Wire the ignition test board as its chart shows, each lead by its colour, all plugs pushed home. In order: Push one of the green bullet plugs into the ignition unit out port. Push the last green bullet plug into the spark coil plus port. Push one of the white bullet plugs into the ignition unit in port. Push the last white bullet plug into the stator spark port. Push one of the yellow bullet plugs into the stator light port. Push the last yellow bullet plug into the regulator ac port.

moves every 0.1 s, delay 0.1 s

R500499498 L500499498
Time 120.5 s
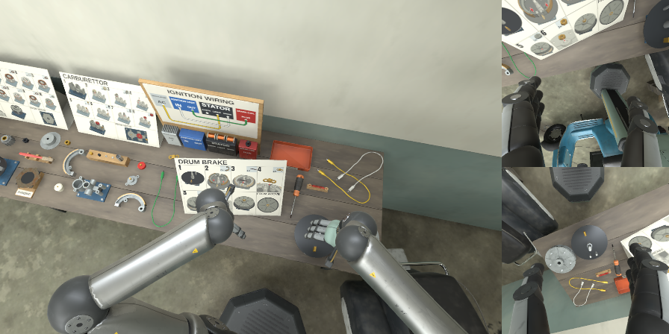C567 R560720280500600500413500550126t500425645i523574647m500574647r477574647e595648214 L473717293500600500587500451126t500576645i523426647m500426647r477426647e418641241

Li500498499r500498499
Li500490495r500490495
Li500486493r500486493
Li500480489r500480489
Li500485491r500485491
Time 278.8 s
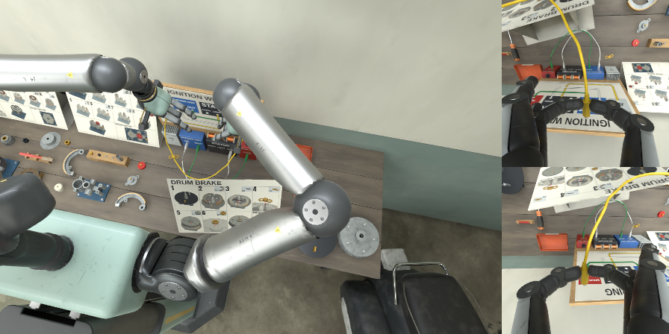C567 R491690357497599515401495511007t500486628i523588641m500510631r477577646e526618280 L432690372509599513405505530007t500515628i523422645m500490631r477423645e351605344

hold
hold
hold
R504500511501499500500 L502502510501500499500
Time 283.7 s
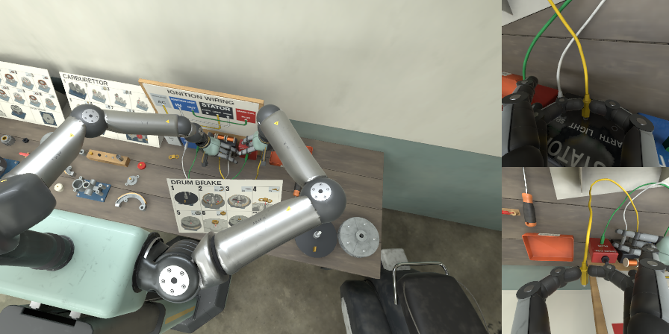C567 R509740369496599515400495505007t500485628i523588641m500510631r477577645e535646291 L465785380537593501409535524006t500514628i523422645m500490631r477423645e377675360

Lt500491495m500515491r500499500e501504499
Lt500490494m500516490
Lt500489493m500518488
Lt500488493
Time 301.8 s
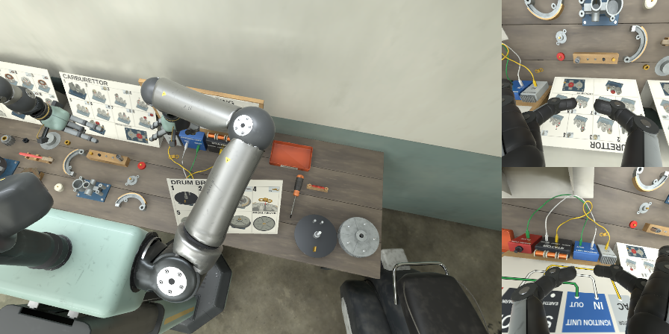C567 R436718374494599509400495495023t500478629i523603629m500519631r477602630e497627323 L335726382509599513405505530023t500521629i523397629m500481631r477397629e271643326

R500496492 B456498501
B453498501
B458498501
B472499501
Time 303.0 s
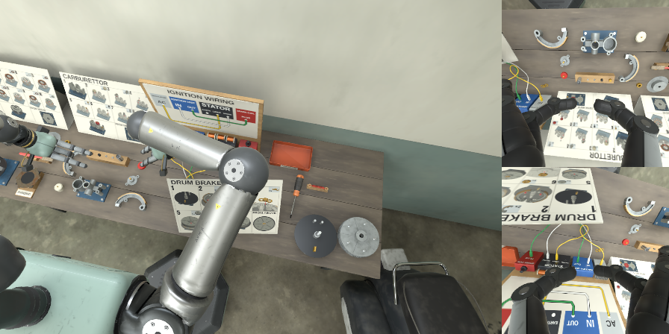C567 R431717349494599510400495495023t500478629i523603629m500519631r477602630e493627300 L330725357509599514404505529023t500521629i523397629m500481631r477397629e266644302

hold
hold
R511501491500499500500
R523502480
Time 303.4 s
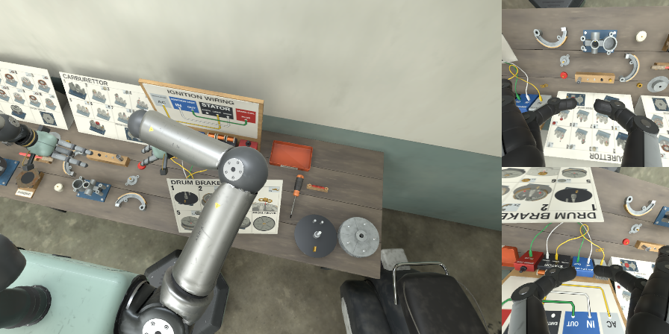C567 R432718351494599509400495495023t500478629i523603629m500519631r477602630e493627300 L330726359509599513405505529023t500521629i523397629m500481631r477397629e267643302

R537505471499498499500
R547508466498497499500
R550509465498497499500e540506467
R549511465498498499500e537507465
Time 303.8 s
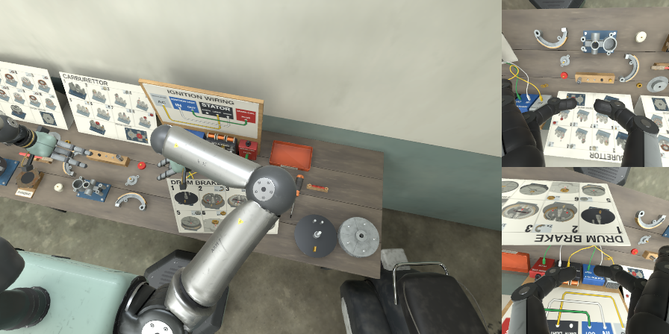C567 R448721338495600508400496491023t500478629i523603629m500519631r477602630e507629291 L330725358509599513405505529023t500521629i523397629m500481631r477397629e267643302

R545516464498498499500e535513466
R541523464498497499500e533519467
R535533464e528524471
R527541467499499499500e522526478
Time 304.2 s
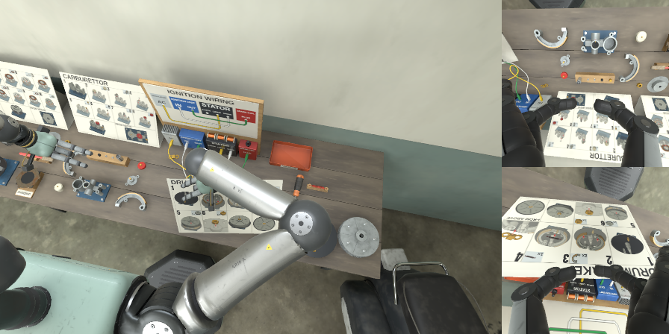C567 R467730323496600505401496487023t500478629i523603629m500519631r477602630e523635275 L330725358509599513405505529023t500521629i523397629m500481631r477397629e267643302

R519549470e517528486
R513553473e512529492
R510553474e512538492
R508554474e513547488
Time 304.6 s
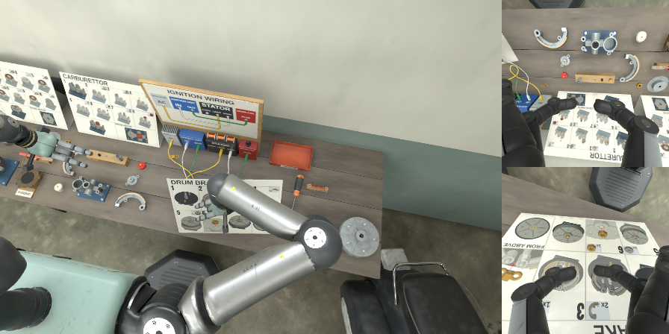C567 R475752310496600504401497487023t500478629i523603629m500519631r477602630e531647268 L330725358509599513405505529023t500521629i523397629m500481631r477397629e267643302

R508554476e510542487
R509555478e505534490
R507552484e504533492
R506547492
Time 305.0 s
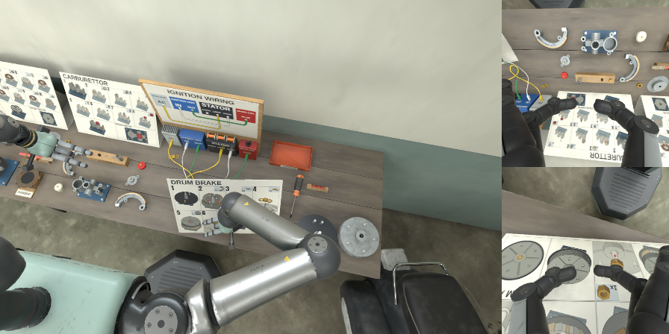C567 R479776300497600504401497487023t500478629i523603629m500519631r477602630e535665263 L330725358509599513405505529023t500521629i523397629m500481631r477397629e267643302

R504535499
R502523503
R500511503
hold
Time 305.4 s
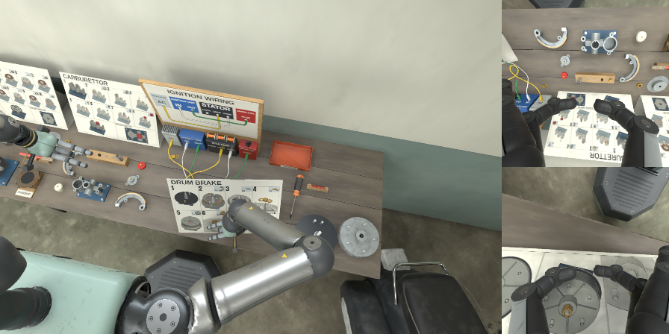C567 R480790300497600504401497487023t500478629i523603629m500519631r477602630e534675264 L330725358509599513404505529023t500521629i523397629m500481631r477397629e267643302

R500499499
hold
hold
hold
R499499500
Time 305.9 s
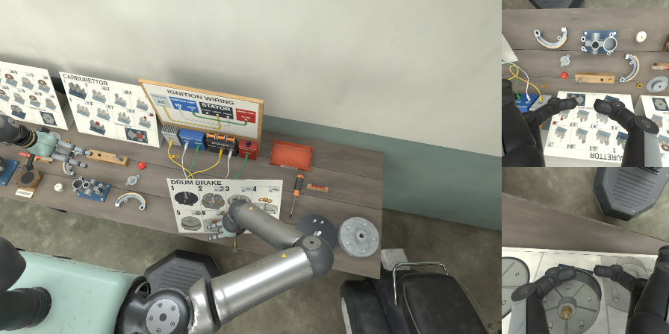C567 R480790300497600504401497487023t500478629i523603629m500519631r477602630e534675264 L330725358509599513404505529023t500521629i523397629m500481631r477397629e267643302

hold
hold
R499500499
hold
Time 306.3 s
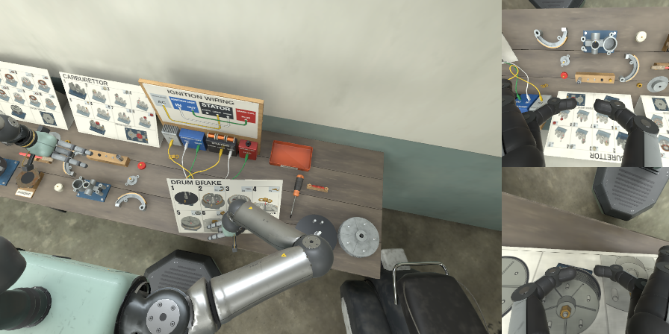C567 R480790301497600504401497487023t500478629i523603629m500519631r477602630e534675264 L330725358509599513404505529023t500521629i523397629m500481631r477397629e267643302

hold
R502499505
R503499511
R503499515
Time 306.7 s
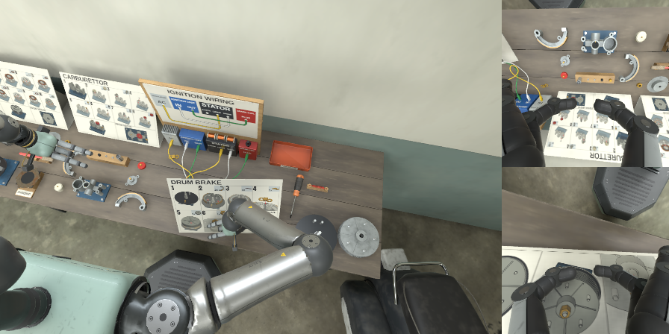C567 R480790302497600504401497487023t500478629i523603629m500519631r477602629e533675265 L330725358509599513404505529023t500521629i523397629m500481631r477397629e267643302

R503500517
R503500518
R504499518
R504499518
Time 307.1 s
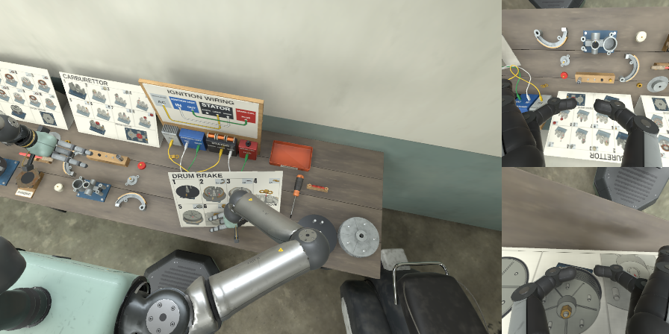C567 R482791310497600504401497486023t500479629i523603629m500519631r477603629e532675269 L330725358509599513404505529023t500521629i523397629m500481631r477397629e267643302

R503499517
R503500515
R502500512e496498509
R501499506e497496507
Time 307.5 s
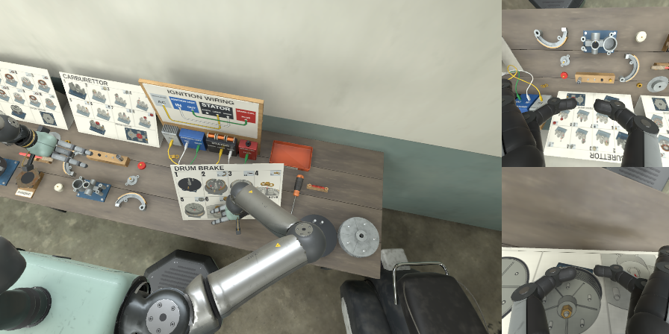C567 R483791317496600504401497486023t500479629i523603629m500519631r477603629e530675272 L330725358509599513404505529023t500521629i523397629m500481631r477397629e267643302

hold
hold
hold
hold
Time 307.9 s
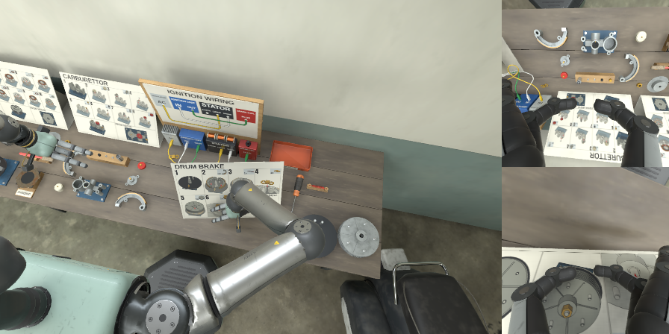C567 R483790318496600504401497486023t500479629i523603629m500519631r477603629e529674274 L330725358509599513404505529023t500521629i523397629m500481631r477397629e267643302

R500494486
R502486472r500499501
R513475463
R524465459
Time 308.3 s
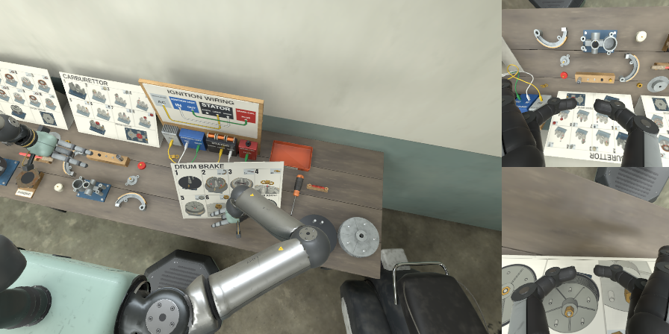C567 R484786311497600504401497487023t500479629i523603629m500519631r477603629e532673269 L330725358509599513405505529023t500521629i523397629m500481631r477397629e267643302

R529463461
R529466466
R522474474
R515482483r500500499
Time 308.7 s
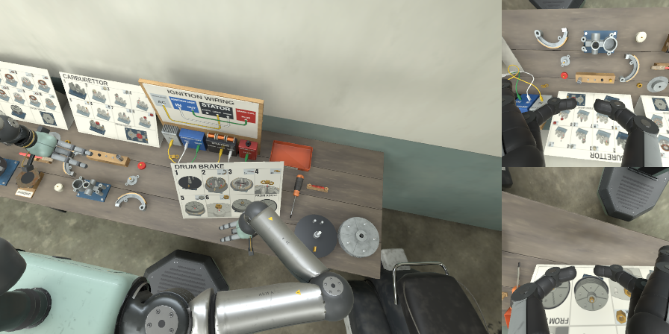C567 R496771295496600505401497487023t500479629i523603629m500519631r477602630e539667243 L331725358509599513405505529023t500521629i523397629m500481631r477397629e267643302

R507491493
R502497498r500501499
hold
hold
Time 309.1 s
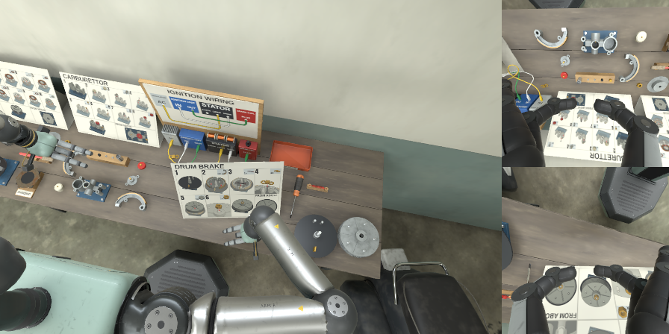C567 R499768292496600504401497487023t500479629i523603629m500519631r477603629e540667234 L330725358509599513404505529023t500521629i523397629m500481631r477397629e267643303

hold
hold
hold
hold
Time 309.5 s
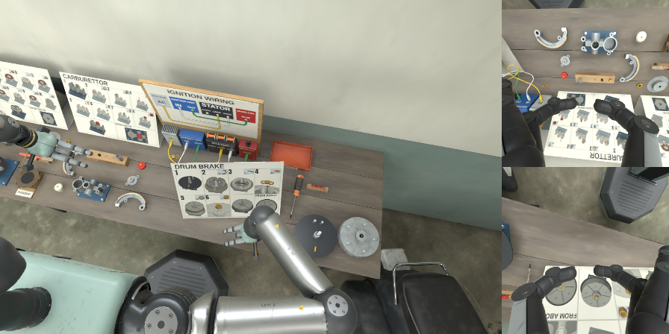C567 R499768292496600504401497487023t500479629i523603629m500519631r477603629e540667234 L331725358509599513404505529023t500521629i523397629m500481631r477397629e267643302

hold
hold
hold
hold
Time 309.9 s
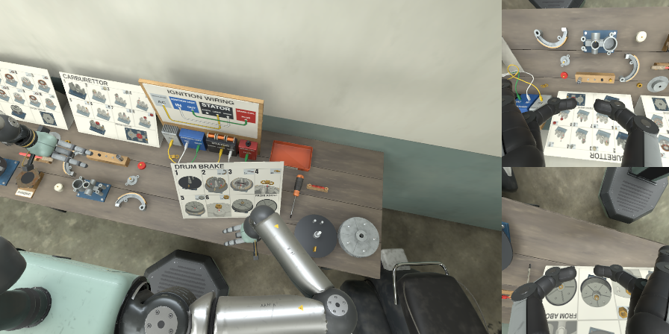C567 R499768292496600504401497487023t500479629i523603629m500519631r477603629e540667234 L331725358509599513404505529023t500521629i523397629m500481631r477397629e267643303

hold
hold
hold
hold
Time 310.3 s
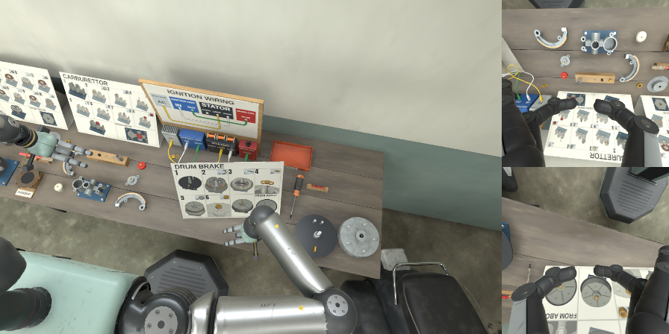C567 R499768292496600504401497487023t500479629i523603629m500519631r477603629e540667234 L331725358509599513404505529023t500521629i523397629m500481631r477397629e267643303

done
